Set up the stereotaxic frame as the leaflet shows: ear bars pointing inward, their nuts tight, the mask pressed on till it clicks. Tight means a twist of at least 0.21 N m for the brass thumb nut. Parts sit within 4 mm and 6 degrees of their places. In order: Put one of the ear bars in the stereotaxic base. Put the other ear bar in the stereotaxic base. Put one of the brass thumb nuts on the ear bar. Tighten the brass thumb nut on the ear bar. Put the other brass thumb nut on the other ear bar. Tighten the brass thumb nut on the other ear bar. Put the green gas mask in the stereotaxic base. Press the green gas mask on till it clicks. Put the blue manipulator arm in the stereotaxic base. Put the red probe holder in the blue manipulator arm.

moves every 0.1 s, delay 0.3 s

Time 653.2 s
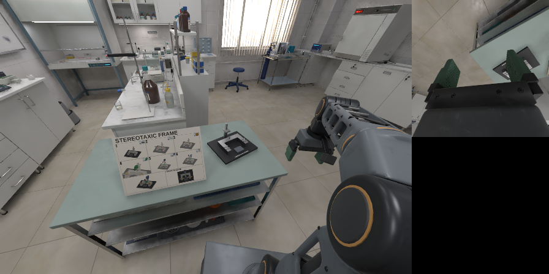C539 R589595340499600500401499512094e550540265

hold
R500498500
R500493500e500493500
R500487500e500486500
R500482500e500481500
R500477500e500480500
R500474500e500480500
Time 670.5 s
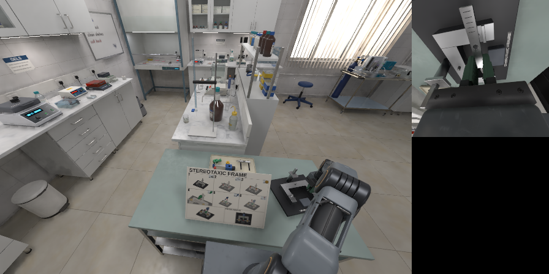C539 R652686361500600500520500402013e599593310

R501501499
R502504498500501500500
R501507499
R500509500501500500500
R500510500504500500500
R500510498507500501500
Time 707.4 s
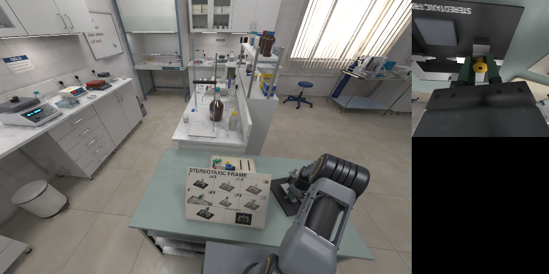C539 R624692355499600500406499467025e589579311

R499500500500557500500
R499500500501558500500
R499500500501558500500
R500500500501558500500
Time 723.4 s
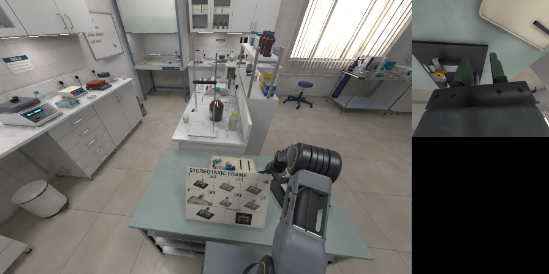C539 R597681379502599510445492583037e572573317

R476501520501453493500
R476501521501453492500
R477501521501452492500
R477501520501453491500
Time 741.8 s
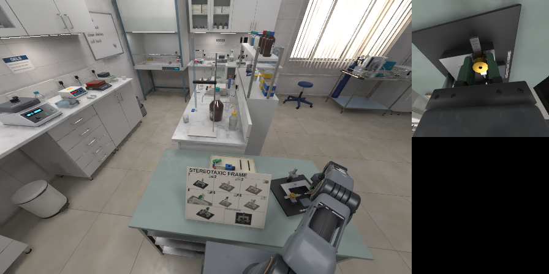C539 R661692363500600500517500401027e604608310

R500500500501554500500
R500500500501557500500
R500500501501558500500
R500500501501558500500
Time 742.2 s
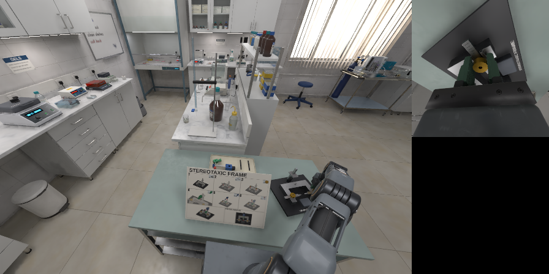C539 R661692362500600500472500404027e604608310

R500500501501557500500
R500500501501557499500
R500500501501558499500
R500500501500558500500
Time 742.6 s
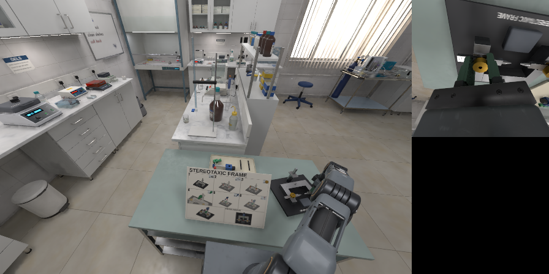C539 R661692362500600500408499461027e604608310

R500500501500558500500
R500500501501558499500
R501500501501557499500
R501500501501557500500
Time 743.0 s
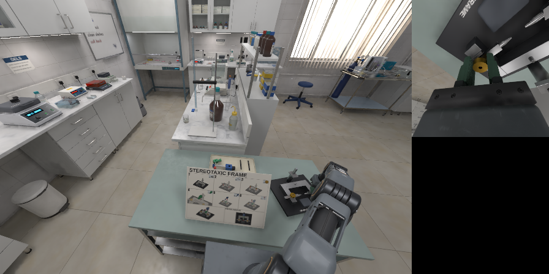C539 R661692362500600500412500547027e604608310

R501500501501558500500
R501500500501558500500
R501500500501558500500
R501500500501558500500
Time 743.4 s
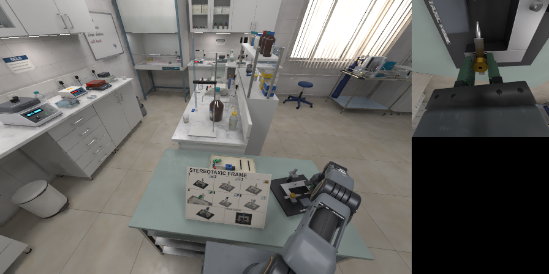C539 R661692362500600500481500598027e604608310

R500500500501558499500
R500500500501557499500
R500500500501557500500
R500500500500558500500
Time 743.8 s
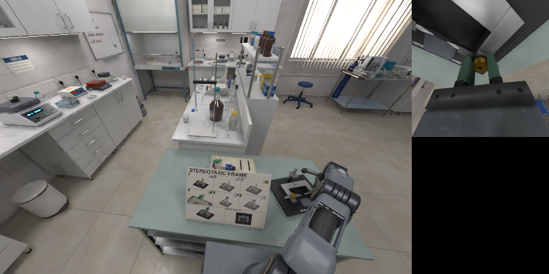C539 R661692362499600500564501577027e604608310

R500500500500557500500
R500500500500550499500
R500500500500540499510
R500500500500523500508
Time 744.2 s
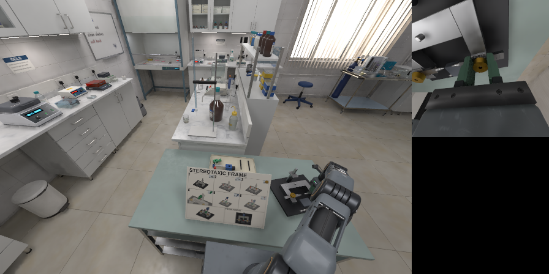C539 R661692362500600500600500498027e604608310

hold
hold
hold
hold
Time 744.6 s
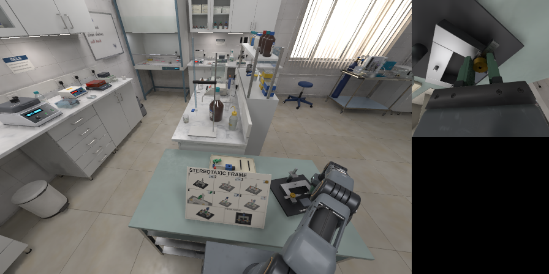C539 R661692363500600500582500443027e604609310

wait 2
R500500500500483500500
R500500500500465500500
R500499500500454500500
R500499500500446500500
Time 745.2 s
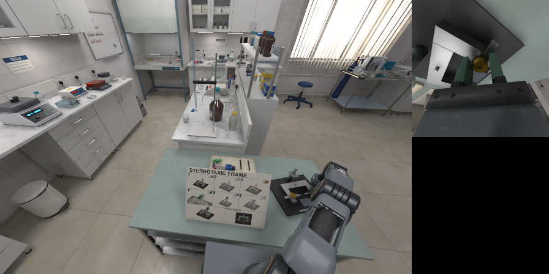C539 R661692363500600500582500443035e604609310

R500500500500443500500
R500500500500443500500
R500500500499442500500
R500500500499442500500
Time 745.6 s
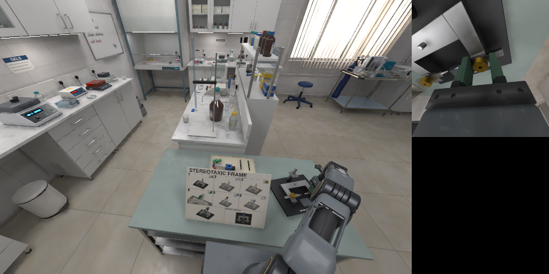C539 R661692363500600500600500506035e604608310

R500500500500443500500
R500500499500443500500
R500500499500442500500
R500500500500442500500
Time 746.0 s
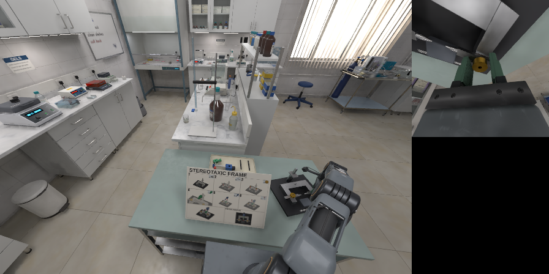C539 R661692363500600500558500582035e604608310

R500500500499443500500
R500500500499442500500
R500500501500442500500
R500500500500443500500
